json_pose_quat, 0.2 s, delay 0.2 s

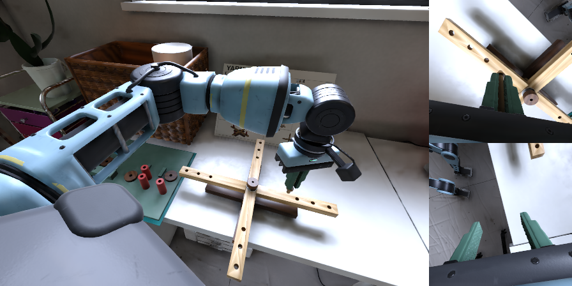R 533 -211 181, -13 33 -93, 93 37 0, 62. L 535 75 137, -1 -1 -100, -76 66 0, 8. Base. Head 39 41. Camera 202 53 509, 58 48 -66, 64 -77 0
{"right": {"position": [0.533, -0.211, 0.181], "rotation": [0.150, -0.553, -0.813, -0.101], "gripper": 0.062}, "left": {"position": [0.535, 0.075, 0.137], "rotation": [0.007, 0.415, -0.910, 0.001], "gripper": 0.008}, "base": [0.000, 0.000, 0.000], "head": [0.688, 0.722]}

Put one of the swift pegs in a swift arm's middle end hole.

{"left": {"position": [0.568, 0.012, 0.126], "rotation": [0.003, 0.407, -0.913, 0.003], "gripper": 0.000}}
